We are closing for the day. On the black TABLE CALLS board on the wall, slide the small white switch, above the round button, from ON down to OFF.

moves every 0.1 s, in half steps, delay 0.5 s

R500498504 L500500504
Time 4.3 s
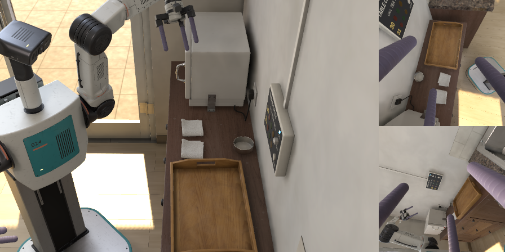C541 R395720391598507519514543411116e260762426 L494698587523573436407497463116e420664552

hold
L502500501
L506500496
L511502494499498502500
L515502489498496504500e500500500
L520504484498496504500e497500501
L523504481498496504500e499500497
L526506479498496504500e502502496
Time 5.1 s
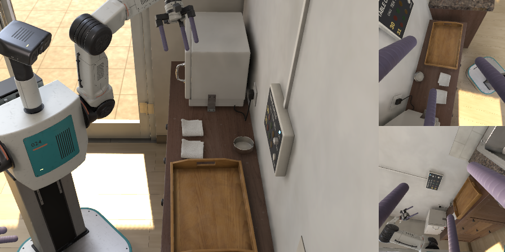C541 R395720391598507519514543411116e260762426 L494698587523573436407497463116e420664552

L531506474498496504500e502502494
L534508471498494504500e500502494
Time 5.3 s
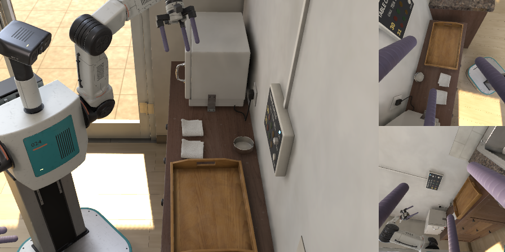C541 R395720391598507519514543411116e260762426 L495698586523573436407497463116e421665551

L537510468501492503500e499502491
L539514464501492503500e499502491
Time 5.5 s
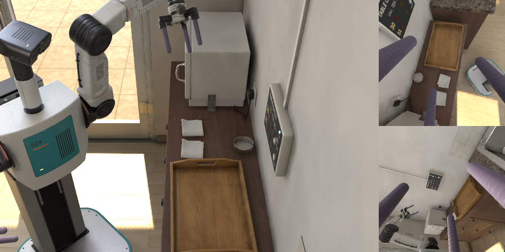C541 R395720391598507519514543411116e260762426 L498698583523573436408495461116e420665551

L540514461501492503500e499502491
L541516459503492503500e499504491
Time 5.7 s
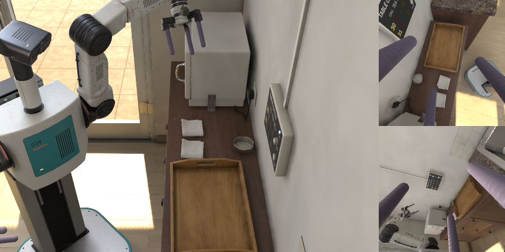C541 R395720391598507519514543411116e260762426 L501699581522574436409493460116e420665551

L544518458504492502500e499504491
L545520454504492502500e499502491
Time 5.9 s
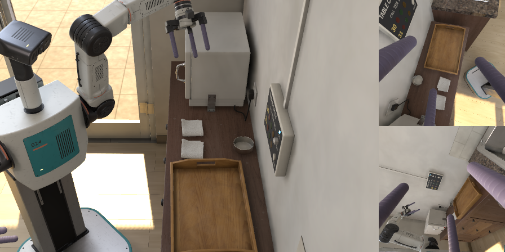C541 R395720390598507519514543411116e260762426 L504700577522574436410491458116e420665551

L546522452506492500500e498502488
L544524451507490499500e498504488
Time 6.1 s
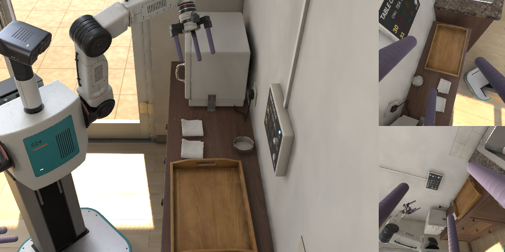C541 R395720391598507519514543411116e260762426 L509701573523574437411490456116e420665550

L544524451508490497500e497504488
L543524449509492495500e498504488
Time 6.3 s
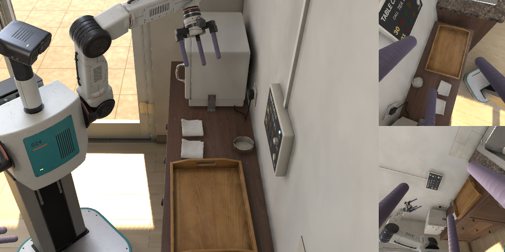C541 R395720391598507519514543411116e260762426 L513703568524576439412489453116e420665549

L541524448509492495500e498504488
L541524448509492493500e498504488
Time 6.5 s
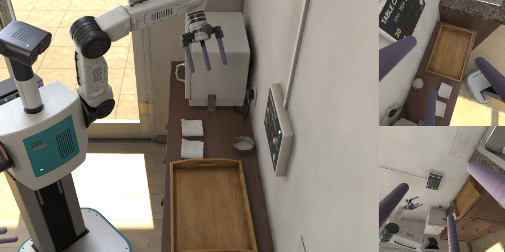C541 R395720390598507519514543411116e260762426 L519706562525577441414489450116e420665549

L540522447508494491500e498504488
L538522446508494491500e497504488
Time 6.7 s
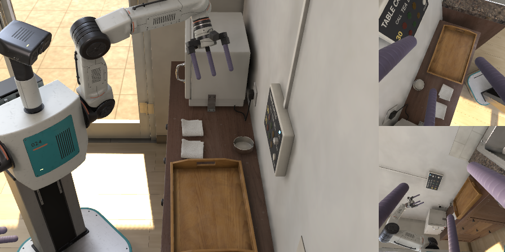C541 R395720391598507519514543411116e260762426 L524709556526578444416491447116e420666548

L535520448509494489500e496504490
L533518447509496489500e496504490
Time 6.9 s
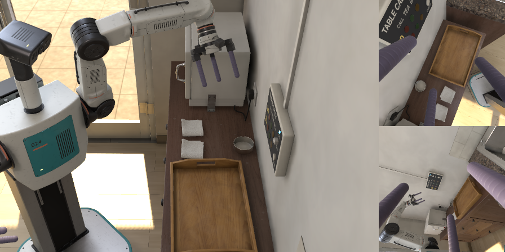C541 R395720390598507519514543411116e260762426 L528711550529580447417494445116e420666547

L530516445508498486500e496504490
L529512447508498486500e496504490
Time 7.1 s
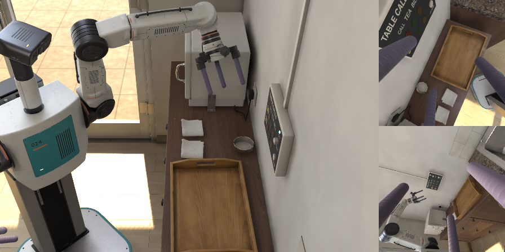C541 R395720390598507519514543411116e260762426 L533714544532581451419497442116e420666546

L525510450506498485500e496504490
L521508450506498485500e496504490
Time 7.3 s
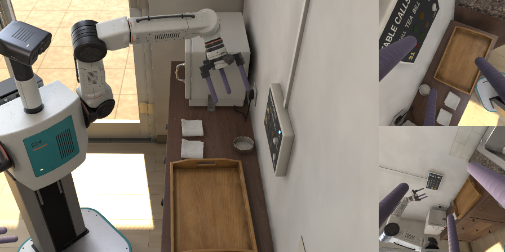C541 R395720390598507519514543411116e260762426 L537717538536582455420502440116e419667545

L518506453505500487500e497504492
L515504454504502486500e499502493
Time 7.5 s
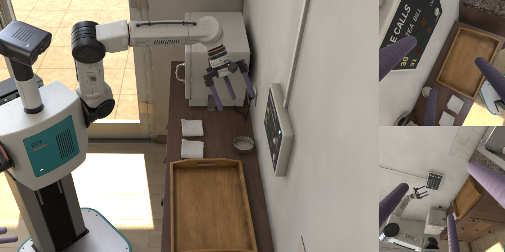C541 R395720390598507519514543411116e260762426 L541719532539582458421507439116e419667544

L513504458504502486500e497502492
L512502462503500488500e499502493
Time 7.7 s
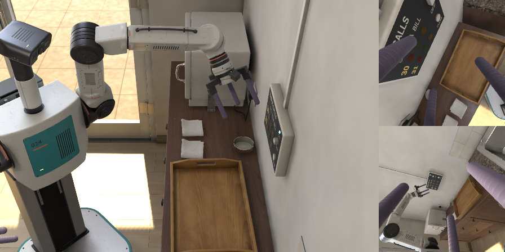C541 R395720390598507519514543411116e260762426 L544721525544581461422513439116e419667543

L508500465502500490500e499504493
L506498470502502490500e499504493
